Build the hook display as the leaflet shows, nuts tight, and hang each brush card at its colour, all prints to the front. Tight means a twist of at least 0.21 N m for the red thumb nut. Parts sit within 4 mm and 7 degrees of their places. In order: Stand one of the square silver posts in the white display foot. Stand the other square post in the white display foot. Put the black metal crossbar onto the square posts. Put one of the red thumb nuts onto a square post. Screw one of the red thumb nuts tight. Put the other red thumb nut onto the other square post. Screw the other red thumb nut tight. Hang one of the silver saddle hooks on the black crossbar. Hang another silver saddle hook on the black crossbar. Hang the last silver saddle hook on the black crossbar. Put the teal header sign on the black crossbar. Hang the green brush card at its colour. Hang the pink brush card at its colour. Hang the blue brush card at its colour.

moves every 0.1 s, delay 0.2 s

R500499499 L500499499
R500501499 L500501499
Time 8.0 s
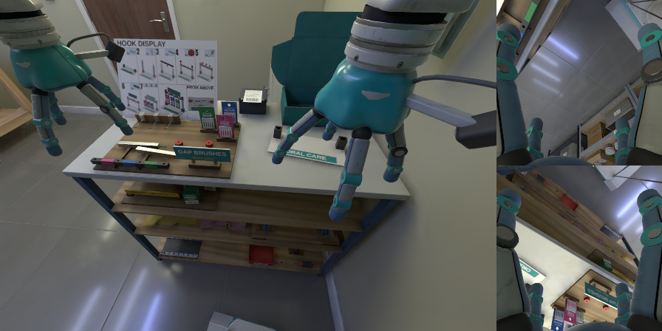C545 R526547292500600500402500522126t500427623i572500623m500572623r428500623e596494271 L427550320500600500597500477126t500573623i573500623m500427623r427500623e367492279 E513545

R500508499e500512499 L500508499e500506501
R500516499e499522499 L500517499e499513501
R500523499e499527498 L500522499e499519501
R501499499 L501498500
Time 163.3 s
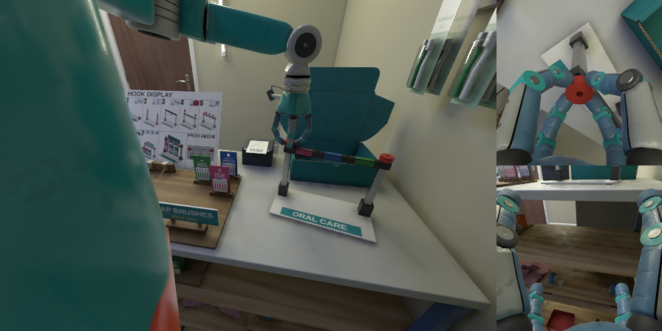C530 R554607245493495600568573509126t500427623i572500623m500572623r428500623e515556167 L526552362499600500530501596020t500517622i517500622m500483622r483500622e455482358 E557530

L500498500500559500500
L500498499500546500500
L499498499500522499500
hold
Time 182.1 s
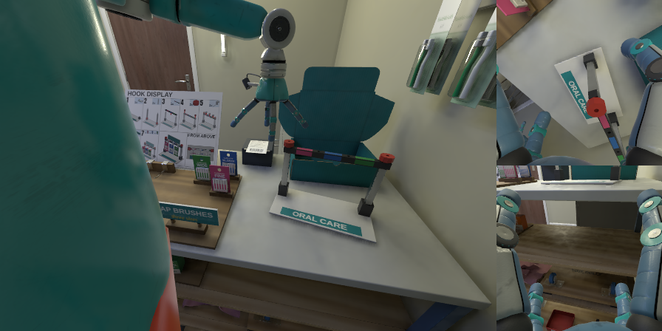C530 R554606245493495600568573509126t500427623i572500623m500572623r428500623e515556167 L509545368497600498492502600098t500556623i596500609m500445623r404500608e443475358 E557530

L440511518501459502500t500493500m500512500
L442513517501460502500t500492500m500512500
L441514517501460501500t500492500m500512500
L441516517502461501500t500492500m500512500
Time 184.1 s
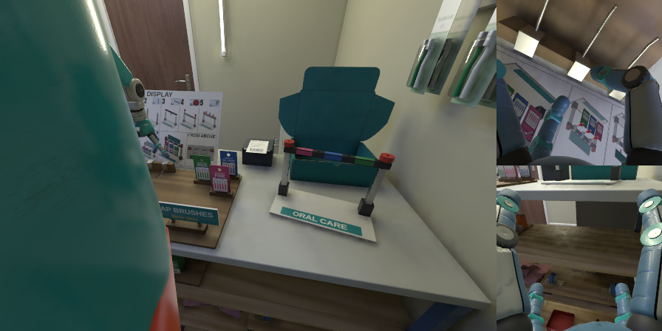C530 R554606245493495600568573509126t500427623i572500623m500572623r428500623e515556167 L408579397499600500458500409034t500524623i594500610m500476623r404500608e412472347 E557530

hold
hold
L500499499
L501499499
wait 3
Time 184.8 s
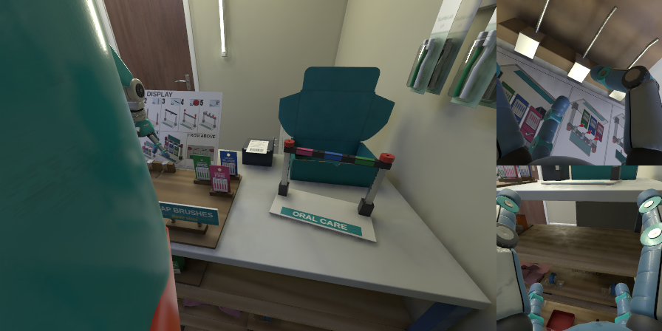C530 R554606245493495600568573509126t500427623i572500623m500572623r428500623e515556167 L408579397499600500458500409034t500524623i596500609m500476623r404500608e412472347 E557530

L500504499
L500509498499499500500e506508504
L500514499e507513505
L501515500499499499500e503515502
L500513499
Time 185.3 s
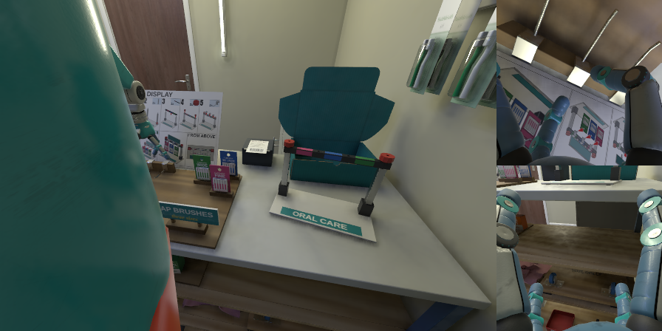C530 R554606245493495600568573509126t500427623i572500623m500572623r428500623e515555167 L408581396499600499459499409035t500524623i596500609m500476623r404500608e413475348 E557530

L500508499
L500503500
L500500500
hold
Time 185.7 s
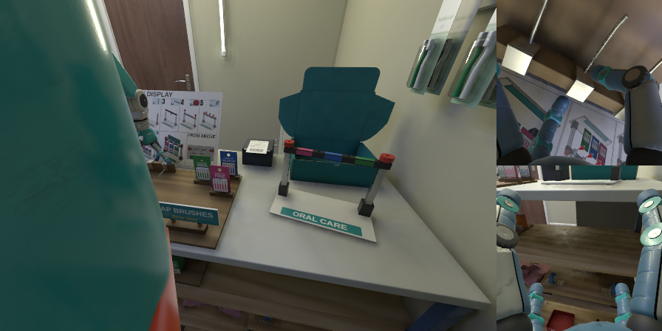C530 R554606245493495600568573509126t500427623i572500623m500572623r428500623e515556168 L408587396500600498459498409035t500524623i596500609m500476623r404500608e414480349 E557530

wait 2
Lt500495500m500504500
hold
Lt500495500m500505500
Lt500495500m500505500
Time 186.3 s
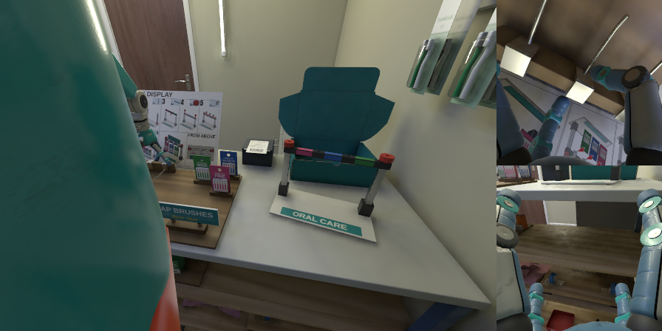C530 R554606245493495600568573509126t500427623i572500623m500572623r428500623e515556168 L408587396500600498459499409033t500523623i596500609m500476623r404500608e414480349 E557530

Lm500505500
Lt500495498m500506498r500500501
Lt500489494i496500503m500515492r503500503
L500495500t500499499i501500500m500501500r500500501
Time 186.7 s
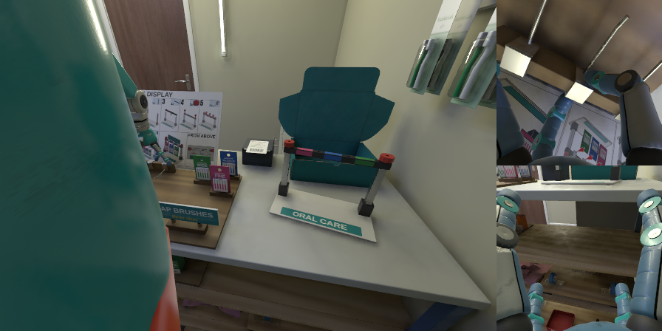C530 R554606245493495600568573509126t500427623i572500623m500572623r428500623e515556168 L408587396500600498459499409021t500517624i596500609m500483623r404500608e414480349 E557530

L500491500t500497499m500503499
L500486500t500492497i498500502m500510496r501500500
L500483500t500486493i495500504m500518490r505500504
L500484500t500486492m500519489
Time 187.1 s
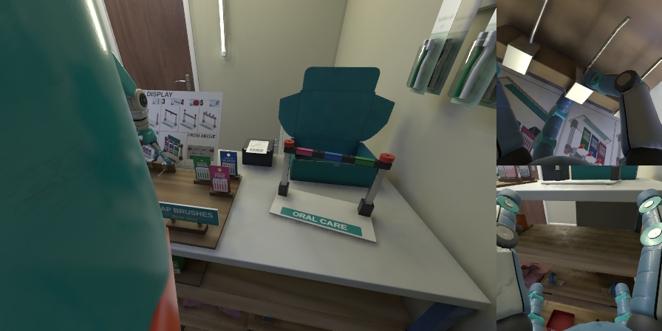C530 R554606245493495600568573509126t500427623i572500623m500572623r428500623e515556167 L408586396500600498459499409019t500516623i595500609m500484623r405500610e413478348 E557530

L500488500t500488494i495500504m500516492r505500504
L500494500t500490495i495500504m500514493r505500504
Lt500491496i494500504m500513494r506500504
Li494500504m500512494r506500504
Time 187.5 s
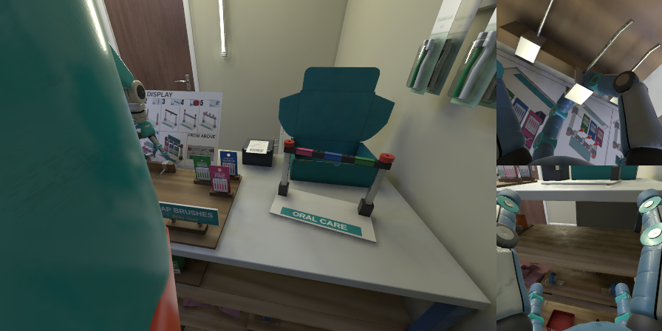C530 R554606245493495600568573509126t500427623i572500623m500572623r428500623e515556168 L408580396500600499459499409016t500515622i591500613m500485622r410500613e413473348 E557530

Lt500492496i494500504m500511495r506500504
L501498499t500493497i494500503m500510496r506500503
L507494497499500500500i495500503m500509496r505500503
L516487494498500501500t500494497i496500502m500508496r504500502
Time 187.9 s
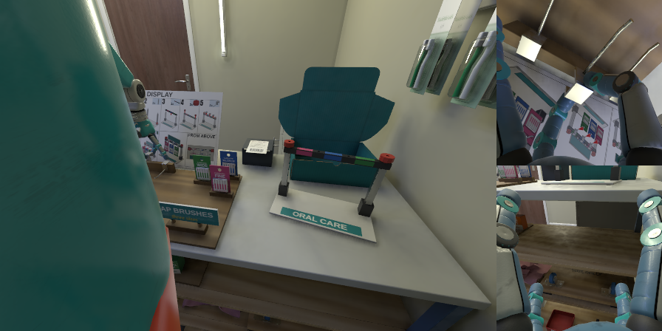C530 R554606245493495600568573509126t500427623i572500623m500572623r428500623e515556168 L408579396500600498459499409016t500515623i584500618m500485622r416500618e412473348 E557530

L529479489497500501500t500495498i497500501m500507497r503500501
L540473485495500501500t500496498i499500500m500505497r501500500
L548471482495501501500i502500499m500505498r498500499
L552472480495501501500t500496498i505500498m500504498r495500498
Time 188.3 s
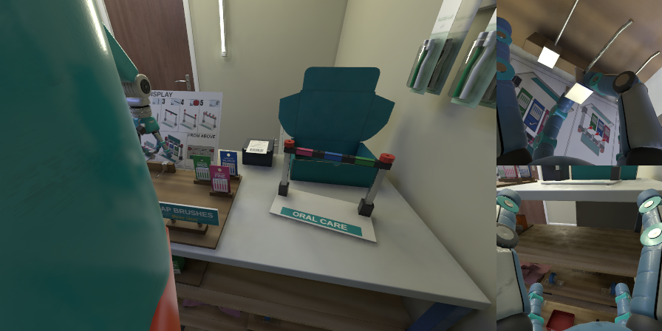C530 R554606245493495600568573509126t500427623i572500623m500572623r428500623e515556167 L418573392499600495459495409017t500515623i578500621m500485623r422500621e413464347 E557530

L554473480496500500500i505500498m500506498r495500497
L554475480497500500500t500495498i502500499m500507497r498500499
L556477479497501500500m500508496r501500500
L555479479497501500500r502500501
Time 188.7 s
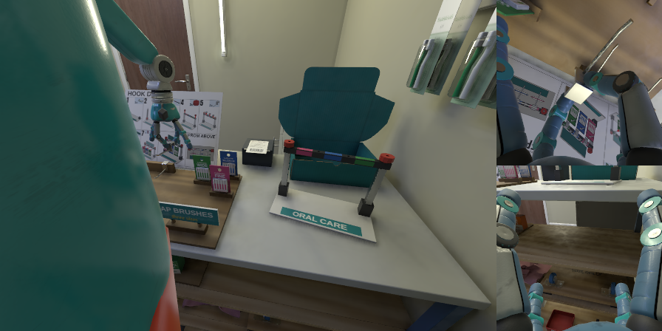C530 R554606245493495600568573509126t500427623i572500623m500572623r428500623e515556168 L441561384498599489458489410018t500515623i583500619m500484623r418500619e413458345 E557530

L556480479i499500500m500507497
L556481479498501500500
L558483479t500494497i498500501
L558485479499501500500
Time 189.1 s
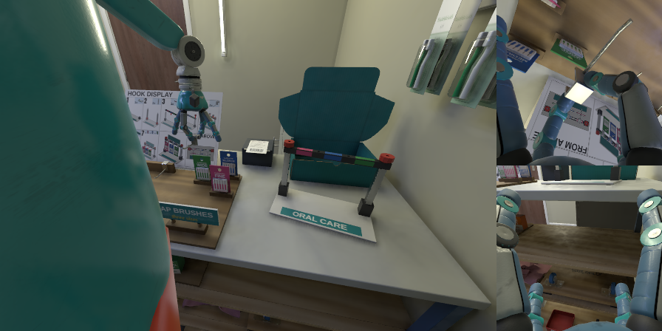C530 R554606245493495600568573509126t500427623i572500623m500572623r428500623e515556167 L462553376497599487457486411017t500516623i582500619m500485622r419500619e416459347 E557530

L558486480500501500500e528515514
L558487480500501500500t500495498
L558489480501502499500
L559491480501502499500
